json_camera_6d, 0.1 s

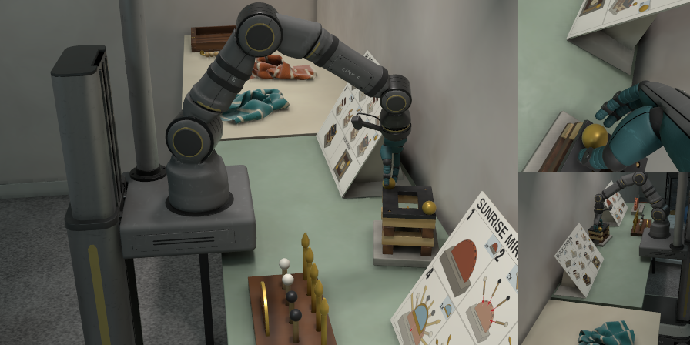R 287 17 1616, -8 99 10, 33 -7 94, 38, tips 12 14 105, 18 64 106, 4 65 105. Base. Camera 836, -3 -91 -42
{"arm": {"position": [0.287, 0.017, 1.616], "rotation": [-0.942, -0.110, 0.318, 0.326, -0.067, 0.943], "gripper": 0.038, "thumb": [0.012, 0.014, 0.105], "index": [0.018, 0.064, 0.106], "middle": [0.004, 0.065, 0.105]}, "base": [0.000, 0.000, 0.000]}

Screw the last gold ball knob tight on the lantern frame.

{"arm": {"position": [0.286, 0.017, 1.616], "rotation": [-0.997, 0.060, -0.048, -0.052, -0.078, 0.996], "gripper": 0.037, "thumb": [0.013, 0.014, 0.105], "index": [0.018, 0.064, 0.106], "middle": [0.004, 0.065, 0.106]}, "base": [0.000, 0.000, 0.000]}
